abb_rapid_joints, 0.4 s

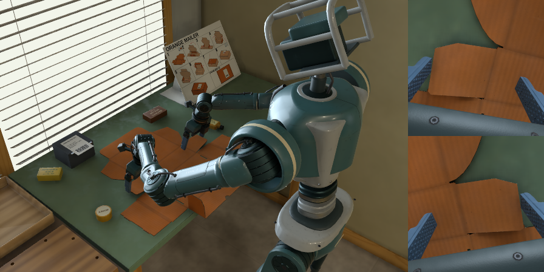R joints 49 20 -58 62 43 -71 34, 595 -159 36, 27 4 -96, 2 -100 -4, 110. L joints 55 21 -69 62 50 -68 41, 593 152 35, 26 -4 -97, 2 -100 4, 110. Torso joints 487. Base. Camera -379 972 1165, 50 -62 -60, -78 -63 0
T_ROB_R: MoveAbsJ [49.4,19.9,-57.7,62.3,43.2,-70.5,34.1], vmax, fine, tool0;
T_ROB_R: g_MoveTo 110.0;
T_ROB_L: MoveAbsJ [54.6,21.2,-68.7,61.9,50.0,-67.5,40.7], vmax, fine, tool0;
T_ROB_L: g_MoveTo 110.0;
Set_torso [486.7];
Set_base [0.0,0.0,0.0];

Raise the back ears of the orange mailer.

T_ROB_R: MoveAbsJ [50.7,19.8,-57.1,65.9,43.7,-74.1,36.0], vmax, fine, tool0;
T_ROB_L: MoveAbsJ [57.0,21.2,-69.6,65.0,51.7,-70.2,43.1], vmax, fine, tool0;
T_ROB_L: g_MoveTo 109.9;
Set_base [-0.1,0.1,0.0];
